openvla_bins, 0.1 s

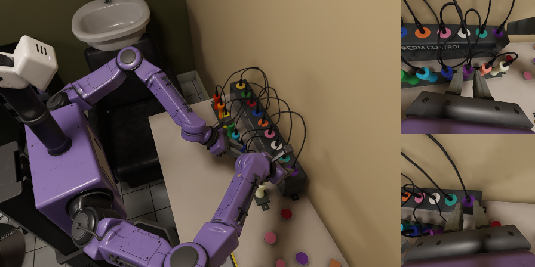R 279 115 970, 66 11 75, 53 64 -56, 26. L 138 64 1070, 78 38 50, 3 77 -64, 26. Base. Camera 1006, -10 -63 -77

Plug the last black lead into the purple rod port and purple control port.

114 127 114 128 128 128 71 118 120 121 128 128 128 71 128 128 128
